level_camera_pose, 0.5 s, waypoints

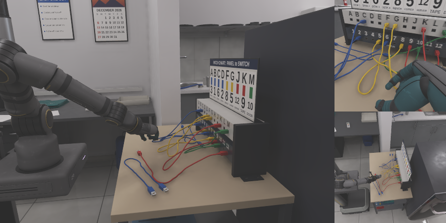R -78 303 823, -7 77 64, 100 3 8, 13, tips 13 21 104, 13 58 106, 5 36 62. Base. Camera 394, -1 23 97, 100 3 0
R481576456493577564600503508013t500500500i500500500m500500500 B500500500

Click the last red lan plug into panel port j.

R471589461477576561594500535013m500499499
